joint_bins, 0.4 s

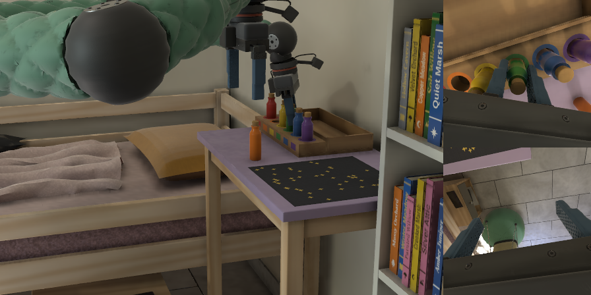R joints 101 64 -88 118 -80 98 -125, 663 -330 1016, 0 0 -100, 0 -100 0, 110. L joints 90 26 -94 77 87 -76 18, 953 52 844, 15 -10 -98, -56 -83 0, 28. Torso joints 548. Base. Camera 194 -1469 1249, 33 90 -27, 94 -35 -1

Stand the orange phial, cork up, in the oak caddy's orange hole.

128 128 128 128 128 128 128 255 129 128 129 129 129 126 129 84 128 128 128 128
